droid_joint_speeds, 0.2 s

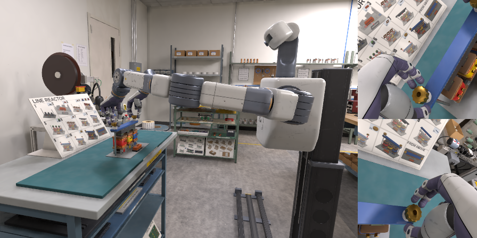R joints 87 13 -68 57 42 -91 62, 746 -121 1028, -1 -1 -100, 90 -43 -1, 37, tips 16 21 124, 24 73 125, 6 73 125, -10 42 58, -22 41 52. L joints 98 20 -91 54 91 -59 6, 750 92 1028, 0 1 -100, -87 49 1, 36, tips 15 -21 124, 25 -73 125, 6 -73 125, -10 -41 58, -22 -41 53. Torso joints 646. Base. Camera 276 977 1223, 20 -96 -18, -98 -21 2

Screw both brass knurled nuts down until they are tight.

[-0.15, 0.36, 0.26, 0.23, 0.64, 0.71, -1.68, 0.60, 0.000, 0.000, 0.000, 0.005, -0.009, 0.000, 0.000, 0.000, 0.000, 0.000, -0.008, 0.018, 0.004, -0.005, 0.009, 0.37, -0.20, -0.70, 0.27, -0.64, -0.25, 2.39, 0.60, 0.001, -0.007, 0.000, 0.000, 0.000, 0.000, 0.000, 0.000, 0.000, 0.001, 0.008, 0.021, -0.005, -0.004, 0.014, -0.003, 0.000, 0.000, 0.00]
